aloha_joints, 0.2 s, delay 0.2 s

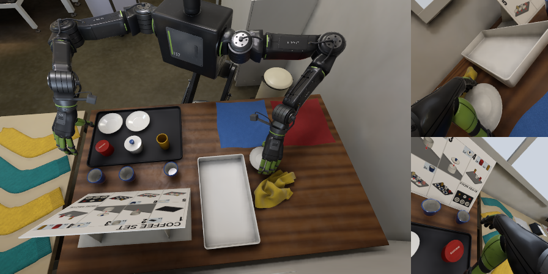R joints 94 44 -87 91 -112 67 -137, 598 -195 152, 1 0 -100, 99 14 1, 96, tips 15 -15 121, 21 109 122, 4 109 124, -13 110 120, -28 108 100. L joints 67 110 -88 126 57 -38 45, 333 474 35, 2 0 -100, -98 -21 -2, 96, tips 15 15 121, 21 -110 121, 4 -106 125, -12 -106 122, -28 -103 103. Torso joints 320. Base. Camera 690 359 802, -41 -18 -90, -42 91 1
[1.175, 1.927, -1.543, 2.192, 0.990, -0.667, 0.794, 1.00, 0.015, 0.015, 0.121, 0.021, -0.110, 0.121, 0.004, -0.106, 0.125, -0.012, -0.106, 0.122, -0.028, -0.103, 0.103, 1.640, 0.769, -1.516, 1.586, -1.948, 1.170, -2.394, 1.00, 0.015, -0.015, 0.121, 0.021, 0.109, 0.122, 0.004, 0.109, 0.124, -0.013, 0.110, 0.120, -0.028, 0.108, 0.100, 0.320, 0.000, 0.000, 0.000]

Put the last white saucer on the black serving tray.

[1.174, 1.951, -1.481, 2.205, 1.069, -0.704, 0.740, 0.97, 0.013, 0.006, 0.122, 0.020, -0.104, 0.123, 0.006, -0.099, 0.126, -0.012, -0.104, 0.122, -0.028, -0.103, 0.103, 1.640, 0.769, -1.516, 1.586, -1.948, 1.170, -2.394, 1.00, 0.015, -0.015, 0.121, 0.021, 0.109, 0.122, 0.004, 0.109, 0.124, -0.013, 0.110, 0.120, -0.028, 0.108, 0.100, 0.320, 0.000, 0.000, 0.000]
